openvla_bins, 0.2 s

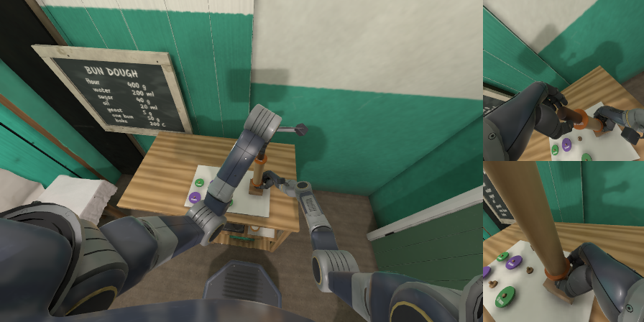R 81 113 864, -74 42 52, -4 -81 58, 11, tips 15 30 124, 15 65 125, 6 45 63, -10 43 56, -22 42 51. L 77 -56 634, 1 59 81, -10 81 -58, 34, tips 15 -22 124, 21 -71 125, 4 -71 125, -12 -72 122, -28 -74 109. Base. Head 8 54. Camera 841, 0 -59 -81

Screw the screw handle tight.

128 128 128 128 128 128 0 128 128 128 128 128 128 128 128 128 128 128 128 128 128 128 127 127 129 128 80 62 90 128 128 128 128 128 128 128 128 128 128 128 128 128 128 128 128 128 128 128 128
